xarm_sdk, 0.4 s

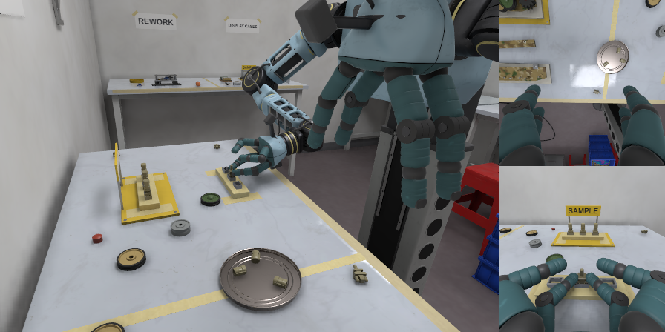R 418 -78 56, 97 1 -23, 1 -100 1, 34, tips 19 -25 110, 19 25 110, -19 13 132, -19 -13 132. L 437 361 242, 0 0 -100, 0 -100 0, 112, tips 19 66 131, 19 -66 131, -19 -66 131, -19 66 131. Base. Camera 647 564 343, -36 -85 -40, -93 37 4
right.set_servo_cartesian([418.1, -77.6, 55.8, 177.8, -76.5, 2.8])
right.set_gripper_position(256)
right.move_thumb(18.6, -25.0, 110.0)
right.move_index(18.6, 24.8, 109.5)
right.move_middle(-18.6, 13.0, 131.7)
right.move_ring(-18.6, -13.0, 131.8)
left.set_servo_cartesian([437.2, 360.5, 241.7, 179.9, 0.1, 0.0])
left.set_gripper_position(850)
left.move_thumb(18.6, 66.1, 131.1)
left.move_index(18.6, -66.1, 131.0)
left.move_middle(-18.6, -66.1, 131.0)
left.move_ring(-18.6, 66.1, 131.0)
base.move(0.0, 0.0, 0.0)

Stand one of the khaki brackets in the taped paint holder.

right.set_servo_cartesian([418.7, -78.1, 53.3, 177.8, -76.4, 2.9])
right.set_gripper_position(255)
right.move_thumb(18.6, -25.1, 110.0)
right.move_index(18.6, 25.0, 109.6)
right.move_middle(-18.6, 4.2, 128.5)
right.move_ring(-18.6, -3.8, 128.5)
left.set_servo_cartesian([437.6, 360.3, 241.7, 179.9, 0.1, 0.0])
base.move(0.0, -0.1, 0.0)
